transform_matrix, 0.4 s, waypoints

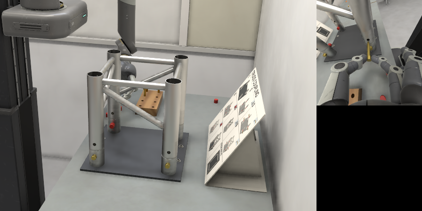R 274 186 97, 10 -85 -52, -97 5 -26, 9, tips 0 -18 175, 30 95 176, 0 15 177, -30 108 170. Base. Camera 629 -1359 775, -12 91 -41, 99 15 4
matrix: -0.243 -0.965 0.097 0.274 -0.530 0.048 -0.847 0.186 0.813 -0.257 -0.523 0.097; gripper: 0.009; thumb: 0.000 -0.018 0.175; index: 0.030 0.095 0.176; middle: 0.000 0.015 0.177; ring: -0.030 0.108 0.170
base: 0.000 0.000 0.000

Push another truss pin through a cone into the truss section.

matrix: -0.255 -0.964 0.067 0.275 -0.504 0.073 -0.861 0.181 0.825 -0.254 -0.505 0.099; gripper: 0.000; thumb: 0.000 0.002 0.166; middle: 0.000 -0.014 0.162; ring: -0.030 0.109 0.169
